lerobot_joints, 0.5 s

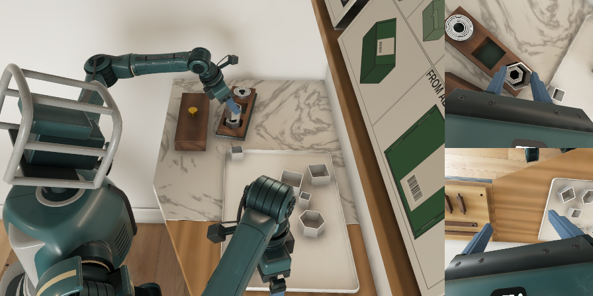R joints 144 57 -108 99 -56 113 -136, 370 -300 247, 0 0 -100, 0 100 0, 110. L joints 123 72 -112 96 88 -71 -154, 534 422 105, 51 1 -86, 3 -100 1, 47. Torso joints 266. Base. Camera 162 -763 986, 21 73 -65, 96 -27 0
{"right_j1.pos": 144.0, "right_j2.pos": 56.9, "right_j3.pos": -107.8, "right_j4.pos": 98.8, "right_j5.pos": -56.5, "right_j6.pos": 113.0, "right_j7.pos": -135.7, "right_grip.pos": 100, "left_j1.pos": 123.4, "left_j2.pos": 72.1, "left_j3.pos": -112.3, "left_j4.pos": 96.5, "left_j5.pos": 88.2, "left_j6.pos": -70.8, "left_j7.pos": -153.8, "left_grip.pos": 42, "t1.pos": 265.8, "forward.pos": 0.0, "left.pos": 0.0, "turn_left.pos": 0.0}

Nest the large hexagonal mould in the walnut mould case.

{"right_j1.pos": 144.0, "right_j2.pos": 56.9, "right_j3.pos": -107.8, "right_j4.pos": 98.8, "right_j5.pos": -56.5, "right_j6.pos": 113.0, "right_j7.pos": -135.7, "right_grip.pos": 100, "left_j1.pos": 121.6, "left_j2.pos": 73.0, "left_j3.pos": -112.8, "left_j4.pos": 96.6, "left_j5.pos": 87.3, "left_j6.pos": -68.7, "left_j7.pos": -153.7, "left_grip.pos": 35, "t1.pos": 265.9, "forward.pos": 0.0, "left.pos": 0.0, "turn_left.pos": 0.0}
